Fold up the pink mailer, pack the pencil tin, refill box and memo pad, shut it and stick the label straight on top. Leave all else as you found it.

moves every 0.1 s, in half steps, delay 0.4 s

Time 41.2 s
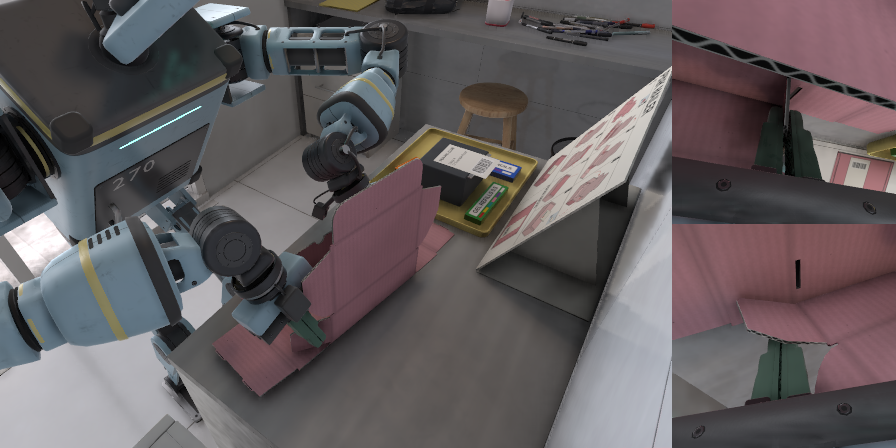C542 R491636341545589493560475576000e397585311 L525643387554577467555497583004e525584476

R480502480527502476500 L494506495
R480502475530500474500 L498510497
R489512476532496475500 L499514498
R497518477533494474500 L502520499
R506522478532494473500 L502524499
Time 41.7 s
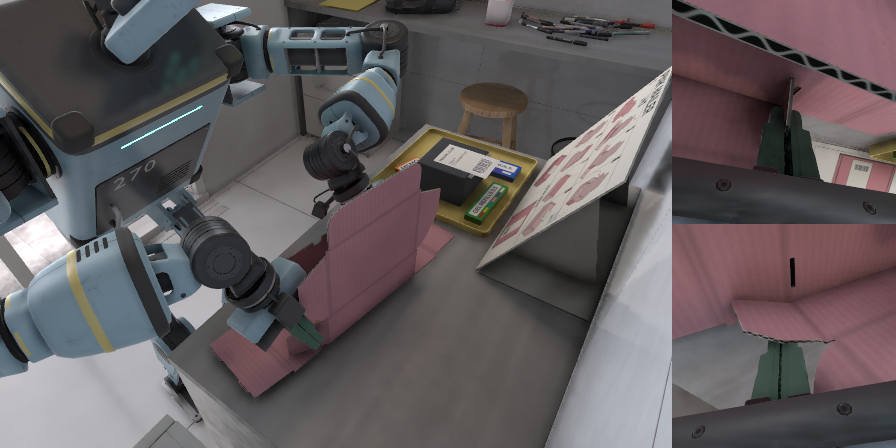C542 R489637341551586501558465574000e391588308 L524643387552578465557499582002e525584476

R507524477531494471500 L502526499
R505518484521496481500e477526503 L502528499
R503508490
hold
hold
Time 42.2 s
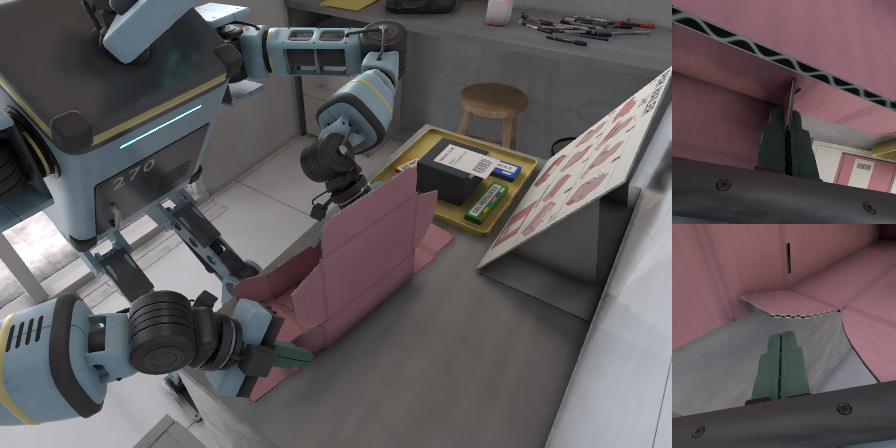C542 R487640334572564528540430559000e371602306 L523643386554576464557498582002e525585475

hold
hold
hold
R505504496
hold
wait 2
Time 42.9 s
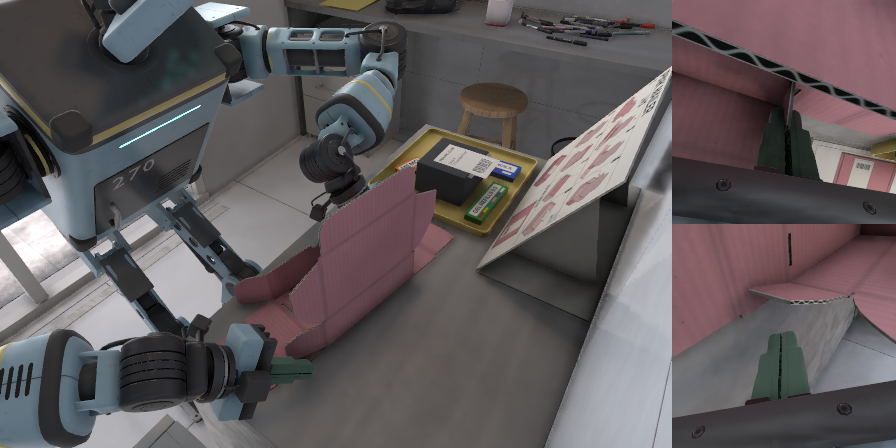C542 R487641333575558532535424555000e370602306 L523643386554576464557498582002e525585475

R482500516502506493500
R466500534504512489500
R468500543497512492500
R482500545487508500500
R497502545482508509500
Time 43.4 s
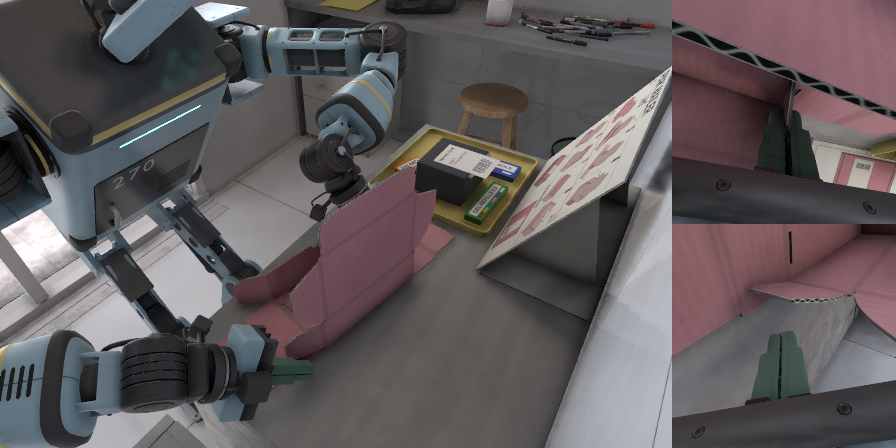C542 R487641333575558532535424555000e368602306 L523643386554576464557498582002e525585475

R506502543480508513500
R515502542478508520500
R521502537478508524500
R517500522487504515500
hold
